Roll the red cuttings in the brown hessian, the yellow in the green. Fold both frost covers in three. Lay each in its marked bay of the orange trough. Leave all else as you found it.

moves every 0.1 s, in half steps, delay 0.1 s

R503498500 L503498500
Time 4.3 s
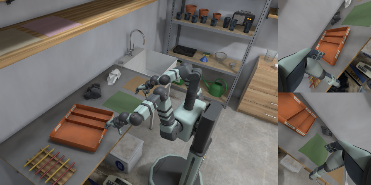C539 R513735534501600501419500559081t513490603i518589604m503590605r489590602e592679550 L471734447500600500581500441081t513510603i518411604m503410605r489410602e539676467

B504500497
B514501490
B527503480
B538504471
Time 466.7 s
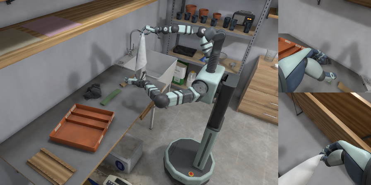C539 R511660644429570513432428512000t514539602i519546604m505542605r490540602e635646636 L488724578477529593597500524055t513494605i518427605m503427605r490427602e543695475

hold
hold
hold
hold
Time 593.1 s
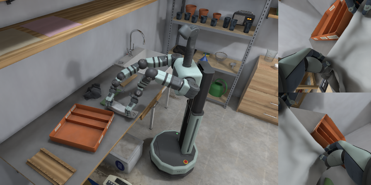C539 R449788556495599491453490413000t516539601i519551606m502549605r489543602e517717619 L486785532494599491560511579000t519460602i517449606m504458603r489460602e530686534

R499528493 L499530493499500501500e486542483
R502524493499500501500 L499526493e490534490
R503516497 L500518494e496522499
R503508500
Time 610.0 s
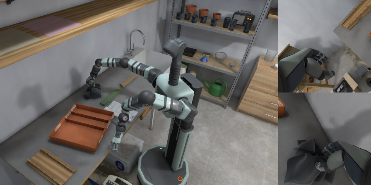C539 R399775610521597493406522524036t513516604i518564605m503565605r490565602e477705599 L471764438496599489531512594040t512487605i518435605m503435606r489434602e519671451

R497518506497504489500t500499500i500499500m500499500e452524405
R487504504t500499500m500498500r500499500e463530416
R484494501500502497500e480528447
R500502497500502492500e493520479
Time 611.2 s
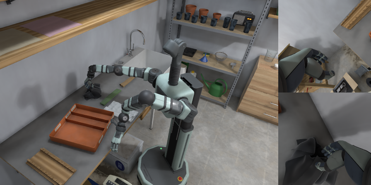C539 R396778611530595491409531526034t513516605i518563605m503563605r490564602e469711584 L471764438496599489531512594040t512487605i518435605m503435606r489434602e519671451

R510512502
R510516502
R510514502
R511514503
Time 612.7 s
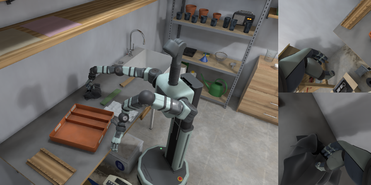C539 R398784612530595491409531526034t513516605i518563605m503563605r490564602e470712586 L471764438496599489531512594040t512487605i518435605m503435606r489434602e519671451

hold
R509498497t500501500r500497500
Rt501510498i500495499m500497499r500494500
R509498497t502523494i500488498m500493498
R510500496t503533487i500481495m501489497r500496500
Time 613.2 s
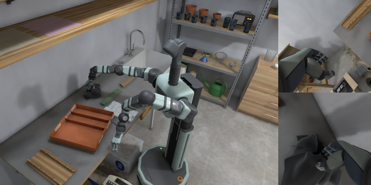C539 R398784612530595491409531526031t513518604i518562605m503562605r490561602e470712586 L471764438496599489531512594040t512487605i518435605m503435606r489434602e519671451

R511500497t503530486i499482494m501489497r500496500
Rt502518491i499487496m500491498r500495500
R509498497t502509496r500494500
R510498496t502507498i500489497m500496500r500495500
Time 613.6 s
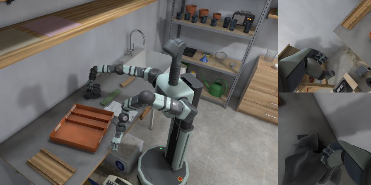C539 R399785612530595491409531526000t514543597i517550603m504550602r490555602e471711587 L471764438496599489531512594040t512487605i518435605m503435606r489434602e519671451

R510498496t502506498i500490497r500495500
Rt501504499i500491497m500497500r500496500
R509496497t501503500i500491497m500497500r500496500
R509496497t501504499i500490497
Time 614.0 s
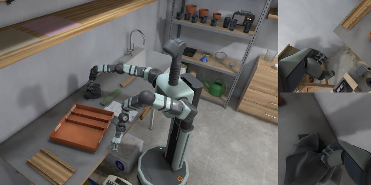C539 R399785612530595491409531526000t514543598i517550604m504549603r490549603e471710589 L471764438496599489531512594040t512487605i518435605m503435606r489434602e519671451

R510496496t501507498i500489496m500496499
R510498496t502510495i499487495m500495498r500498500
Rt502515492i499484493m501493497
R510496499t503517490i498483492m501493497
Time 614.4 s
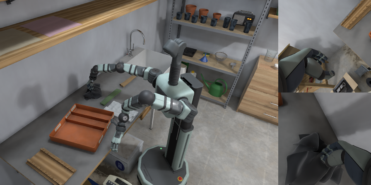C539 R400785611530595491409531526000t514543599i518549604m503547604r490546603e472708590 L471764438496599489531512594040t512487605i518435605m503435606r489434602e519671451

Rt503519488i498482492m501493497r500499500
R509496497t503519488i497482492m500493497r500498500
Rt504519487i500481491m500493497
Rt504520487i501480491
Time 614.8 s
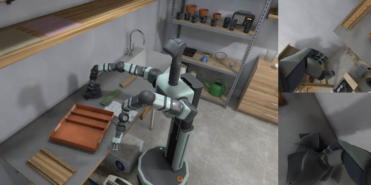C539 R401785611530595491409531526000t513543599i516549605m504545603r490545603e472707591 L471764438496599489531512594040t512487605i518435605m503435606r489434602e519671451

Rm501493497
Ri499480491
Rt504521487r500499500
Rt503521486i499480490m500493496
Rt503522486i498480490
Ri498479490r500499500
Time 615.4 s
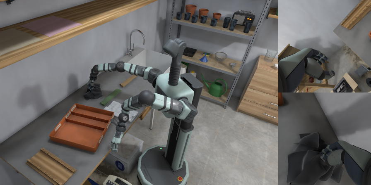C539 R401785611530595491409531526000t514543600i517548605m503543603r490543603e472707592 L471764438496599489531512594040t512487605i518435605m503435606r489434602e519671451

hold
Rm501493497
hold
R506492497r500499500
R506488497t504522485i499478489
R507482499
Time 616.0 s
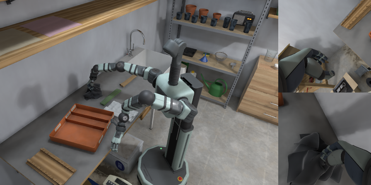C539 R401784611530595491409531526000t514543600i517548605m504543603r490542603e473707592 L471764438496599489531512594040t512487605i518435605m503435606r489434602e519671451

R509478497
R509474497t503523485
R509472497
R510470496
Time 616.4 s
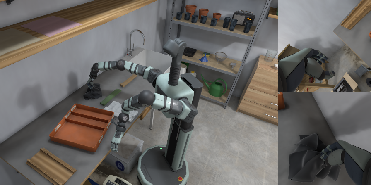C539 R401780611530595491409531526000t514543600i518548605m504543604r490541603e473704593 L471764438496599489531512594040t512487605i518435605m503435606r489434602e519671451

R510466496500500503500
R511458495501498507500
R516452496501498510500
R517448495504496513500
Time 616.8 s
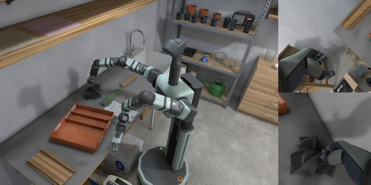C539 R402772610527596492407528526000t515544600i518548605m504543604r490541603e476698598 L471764438496599489531512594040t512487605i518435605m503435606r489434602e519671451

R517448495504496516500
R518452493504496516500
R516456493504496516500
R513464493504496513500
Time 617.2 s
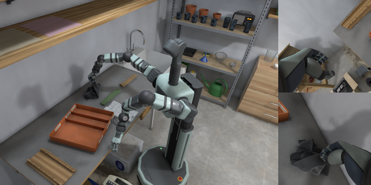C539 R405762610516599496404517523000t514544600i518548605m504543604r490541603e486694609 L471764438496599489531512594040t512487605i518435605m503435606r489434602e519671451

R510472496503498511500
R509484497
hold
hold
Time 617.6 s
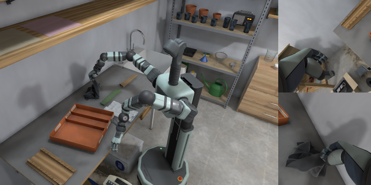C539 R406757609509600498403510522000t514544600i518548605m504543604r490541603e491694615 L471764438496599489531512594040t512487605i518435605m503435606r489434602e519671451

hold
hold
hold
R501498501
hold
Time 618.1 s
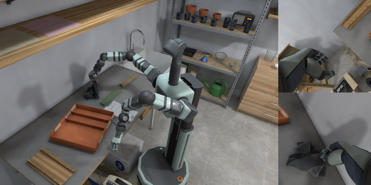C539 R406757609510599498403510522000t514544600i518548605m504543604r490541603e491694614 L471764438496599489531512594040t512487605i518435605m503435606r489434602e519671451

hold
hold
R504482499503500506500
R506466500503500511500
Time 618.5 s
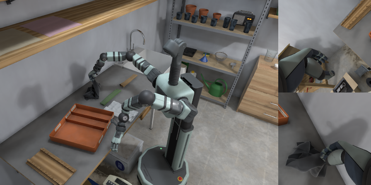C539 R406757609509600498403510522000t514544600i518548605m504543604r490541603e491694614 L471764438496599489531512594040t512487605i518435605m503435606r489434602e519671451

R508452500503500517500
R510442502505500520500
R510434499507502521500
R510432499505502523500
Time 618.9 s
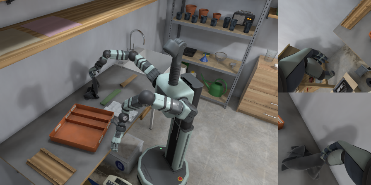C539 R406746610496600501403496523000t514544600i518548605m504543604r490541603e497697619 L471764438496599489531512594040t512487605i518435605m503435606r489434602e519671451

R508432500505500523500
R508432500505500523500
R508430500504502521500
R510430499505502520500
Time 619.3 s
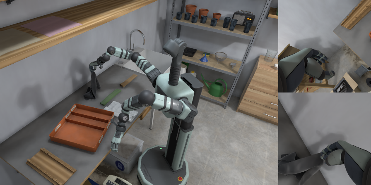C539 R407732610479598505405479523000t515544600i518548605m504543604r490541603e502701623 L471764438496599489531512594040t512487605i518435605m503435606r489434602e519671451

R510430499507500521500
R508432500505500523500
R508432500505502520500
R508432500505502520500
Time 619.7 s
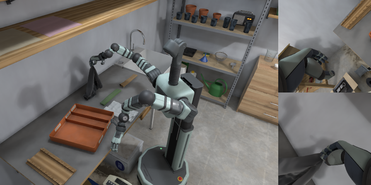C539 R407717610464593509410463522000t515544600i518548605m504543604r490541603e504704624 L471764438496599489531512594040t512487605i518435605m503435606r489434602e519671451

R509430497505502520500
R509432497505500520500
R507430499505500520500
R508430500505502520500
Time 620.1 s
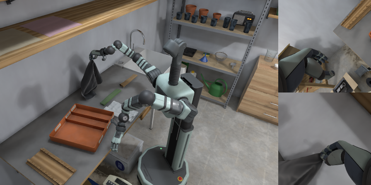C539 R408702610451586513416449521000t515544600i518548605m504543604r490541603e504704625 L471764438496599489531512594040t512487605i518435605m503435606r489434602e519671451

R508430500505502520500
R509432497504502518500
R509432497504502518500
R509432497505500520500
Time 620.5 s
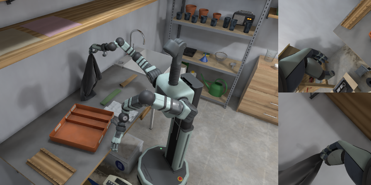C539 R408687611440578516425437521000t515544600i518548605m504543604r490541603e504702625 L471764438496599489531512594040t512487605i518435605m503435606r489434602e519671451

R510432499507500518500
R508432500505502517500
R507434499504502516500
R509438497504502516500e490488496
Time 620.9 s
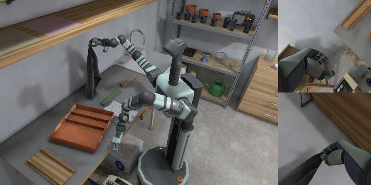C539 R409672611430569520434427518000t514544600i518548605m504543604r490541603e504699624 L471764438496599489531512594040t512487605i518435605m503435606r489434602e519671451

R507448499504502513500
R506460500503500511500
R507474499
hold
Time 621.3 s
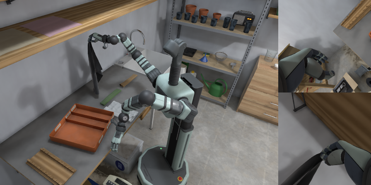C539 R409663611425562521440422517000t515544600i518548605m504543604r490541603e503697623 L471764438496599489531512594040t512487605i518435605m503435606r489434602e519672451

hold
hold
R503498497
hold
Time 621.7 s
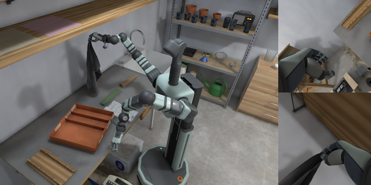C539 R409662611424562521440422517000t515544600i518548605m504543604r490541603e503697623 L471764438496599489531512594040t512487605i518435605m503435606r489434602e519672451

hold
hold
hold
hold
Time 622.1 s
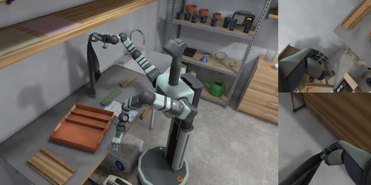C539 R409663611424562521440422517000t515544600i518548605m504543604r490541603e503697623 L471764438496599489531512594040t512487605i518435605m503435606r489434602e519672451

hold
hold
hold
hold
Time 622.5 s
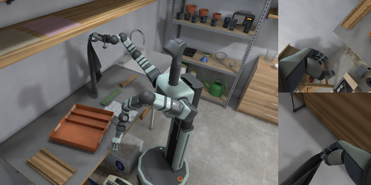C539 R409663611424562521440422517000t515544600i518548605m504543604r490541603e503697623 L471764438496599489531512594040t512487605i518435605m503435606r489434602e519672451

hold
hold
hold
hold
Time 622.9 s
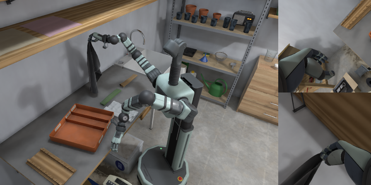C539 R409663611424562521440422517000t515544600i518548605m504543604r490541603e503697623 L471764438496599489531512594040t512487605i518435605m503435606r489434602e519672451

hold
hold
hold
hold
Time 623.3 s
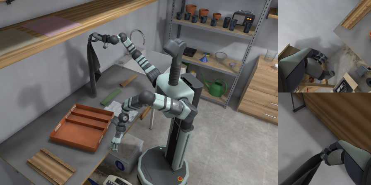C539 R409663611424562521440422517000t515544600i518548605m504543604r490541603e503697623 L471764438496599489531512594040t512487605i518435605m503435606r489434602e519672451

hold
hold
hold
hold
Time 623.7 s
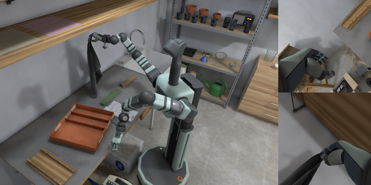C539 R409663611424562521440422517000t515544600i518548605m504543604r490541603e503697623 L471764438496599489531512594040t512487605i518435605m503435606r489434602e519672451

hold
hold
hold
hold
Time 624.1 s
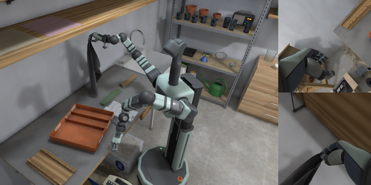C539 R409663611424562521440422517000t515544600i518548605m504543604r490541603e503697623 L471764438496599489531512594040t512487605i518435605m503435606r489434602e519672451

hold
hold
hold
hold
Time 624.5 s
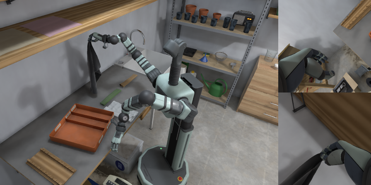C539 R409663611424562521440422517000t515544600i518548605m504543604r490541603e503697623 L471764438496599489531512594040t512487605i518435605m503435606r489434602e519672451

hold
hold
hold
hold
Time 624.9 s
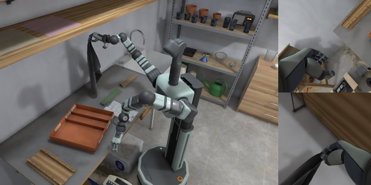C539 R409663611424562521440422517000t515544600i518548605m504543604r490541603e503697623 L471764438496599489531512594040t512487605i518435605m503435606r489434602e519672451

hold
hold
hold
hold
hold
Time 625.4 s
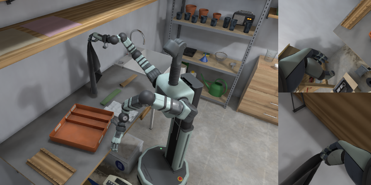C539 R409663611424562521440422517000t515544600i518548605m504543604r490541603e503697623 L471764438496599489531512594040t512487605i518435605m503435606r489434602e519672451

hold
hold
hold
hold
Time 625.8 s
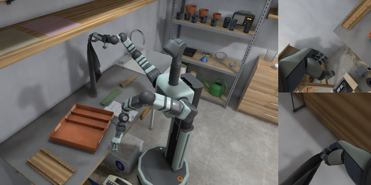C539 R409663611424562521440422517000t515544600i518548605m504543604r490541603e503697623 L471764438496599489531512594040t512487605i518435605m503435606r489434602e519672451

hold
hold
hold
hold
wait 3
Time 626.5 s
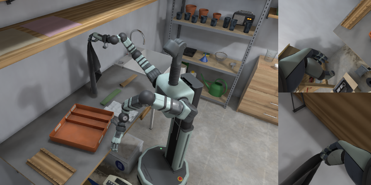C539 R409663611424562521440422517000t515544600i518548605m504543604r490541603e503697623 L471764438496599489531512594040t512487605i518435605m503435606r489434602e519672451

hold
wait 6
R504494499 L503492497501500507500
R506492497 L503482494504498516500m500499500
R509490497500502500500 L504474490507498521500
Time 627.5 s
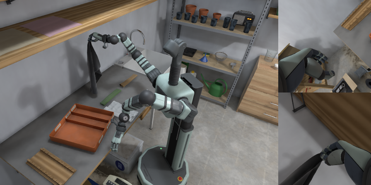C539 R409662611424562521440422517000t515544600i518548605m504543604r490541603e503697623 L471763438493599489530513594040t512487605i518435605m503435606r489434602e519671451

R509490497 L504470487508498526500i500499500
R509490497 L503466489509498530500
R507490499 L503464489511498531500
R506490500 L503464489509498533500
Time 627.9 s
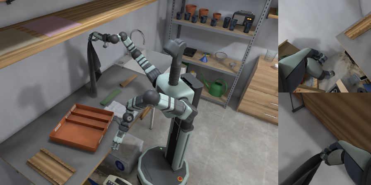C539 R410661610425562522440422517000t515544600i518548605m504543604r490541603e503695623 L471756435473596495526513596040t512487605i518434605m503434606r489434602e524665445

R507490499 L503466489509498533500t500501500r500499500
R507488499 L503466489509496533500
R509488497 L503464486508496531500i500499500m500499500
R509488497 L503466486509498530500
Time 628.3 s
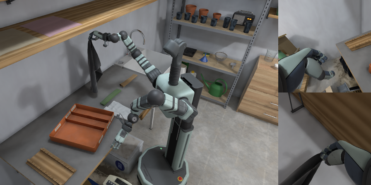C539 R411659610425562522440422517000t515544600i518548605m504543604r490541603e503694623 L470748433451587500521512597041t512488605i518434605m503434606r489433602e530661439

R507488499 L502466487511498531500
R507490499500502500500 L502466487509498533500
R507490499 L502466487508498531500r500499500
R507488499 L502466487508496531500
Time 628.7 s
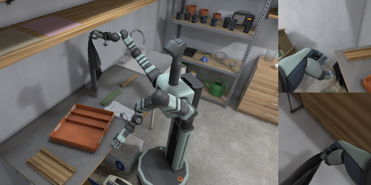C539 R412657610425562523440422518000t515544600i518548605m504543604r490541603e502692622 L469739430429571505517510598042t512488605i518433605m503433606r489433602e535658434

R507488499 L503466489509496533500t500501500
R509490497 L503466489509498533500
R509490497 L502468487509498533500i500499500
R509488497 L502468487508498531500e496498507
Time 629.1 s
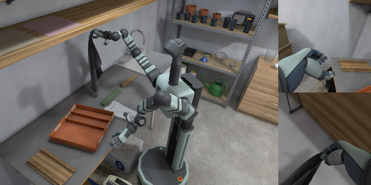C539 R412655610425562523440422518000t515544600i518548605m504543604r490541603e502691622 L469732428416554507513508599043t512488605i518433605m503433606r489432602e537657433

R507488499 L499468487509498530500m501499500e493494527
R507490499 L499468487511496531500e485492542
R507490499500502500500 L500468489509496533500e478498549
R507488499 L500468489508496531500e475502555
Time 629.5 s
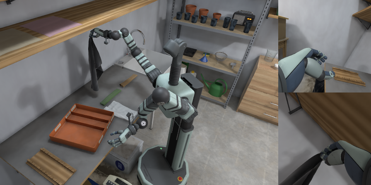C539 R413653610425562523440422518000t515544600i518548605m504543604r490541603e502690621 L468725426406532508510504599044t512488605i518432605m504432606r489432602e535655438

R507488499 L502472487508496528500t500501500r500499500e472506558
R507490499 L500476489507498524500e474510548
L502482493505498517500e478512535
R506496497 L501490496504498510500e487508521
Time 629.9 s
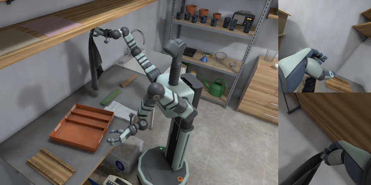C539 R414651610425562523440422518000t515544600i518548605m504543604r490541603e502688621 L467719424401513508508501600044t512489605i518432605m504432606r489432602e530657449

hold
hold
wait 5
R503498497
R502496493 B500500499
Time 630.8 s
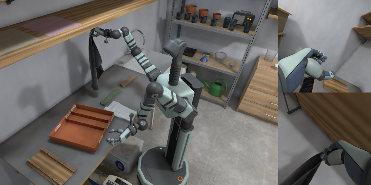C539 R414651610425562523440422518000t515544600i518548605m504543604r490541603e502688620 L467718423401510507507500600044t512489605i518432605m504432606r489432602e529658452

R500496489 B499499497
R497498486500498500500 B499499495
R496498484500496500500 B499499494
R495496480 B499499493
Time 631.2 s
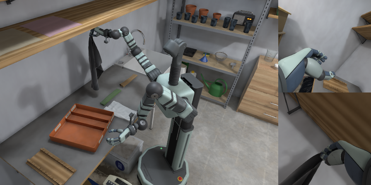C539 R414651610425562523440422518000t515544600i518548605m504543604r490541603e502687621 L466718424401510508508500600044t512489605i518432605m504432606r489432602e528657452

R491496473500496500500 B498498491
R489498469501496501500 B498498490
R488498467501496501500 B498498489
R486498466499494501500 B498498487
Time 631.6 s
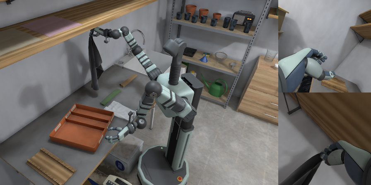C539 R413651610425562523440422518000t515544600i518548605m504543604r490541603e504685622 L464718428401510511511500599044t512489605i518432605m504432606r489432602e527657454

R484498460500494500500 B497497486
R482496456500494500500 B497497485
R482496453500494500500 B497497484
R481496452500492500500 B496497483
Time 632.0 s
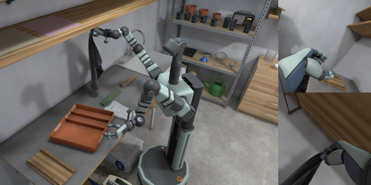C539 R413651610425562523440422518000t515544600i518548605m504543604r490541603e507682624 L461718435402510515515500599044t512489605i518432605m504432606r489432602e525657458

R478498446500492500500 B496497482
R477496444501492501500 B496497481
R475496443500492503500e476488478 B496496479
R474498442499492501500e474488476 B496496479
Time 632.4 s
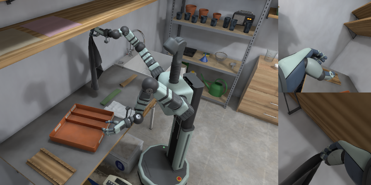C539 R413651610425562523440422518000t515544600i518548605m504543604r490541603e511678627 L457718444403510521521500598044t512489605i518432605m504432606r489432602e522657464

R474498439500492500500e474484473 B496496478
R474496436500490500500 B496496478
R473496435500490500500 B496496477
R471496433501490501500 B495496477
